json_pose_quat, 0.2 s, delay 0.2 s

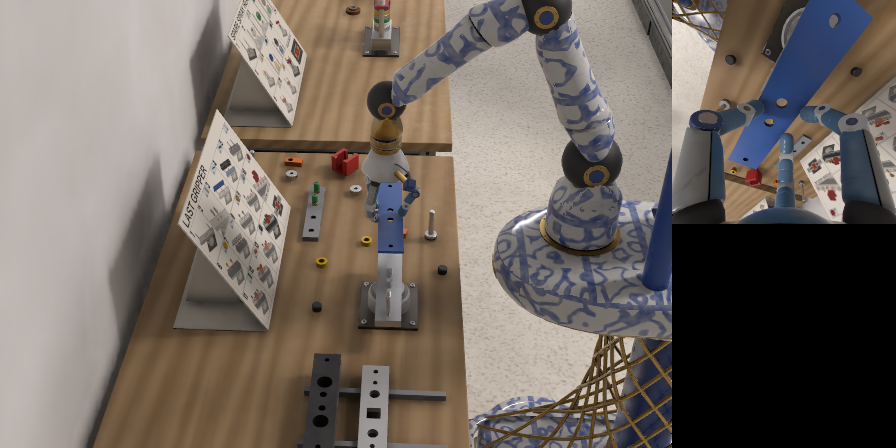R 454 4 1029, 0 -1 -100, 100 4 0, 44, tips 0 -35 146, 22 17 145, -22 17 145. Base. Camera 423 1545 2142, 7 -80 -60, -100 -7 -2
{"arm": {"position": [0.454, 0.004, 1.029], "rotation": [0.005, 0.693, 0.721, -0.003], "gripper": 0.044, "thumb": [0.000, -0.035, 0.146], "index": [0.022, 0.017, 0.145], "middle": [-0.022, 0.017, 0.145]}, "base": [0.000, 0.000, 0.000]}

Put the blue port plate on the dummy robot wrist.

{"arm": {"position": [0.475, 0.086, 1.027], "rotation": [0.004, 0.705, 0.709, 0.000], "gripper": 0.029, "thumb": [0.000, -0.020, 0.142], "index": [0.014, 0.008, 0.140], "middle": [-0.013, 0.007, 0.141]}}
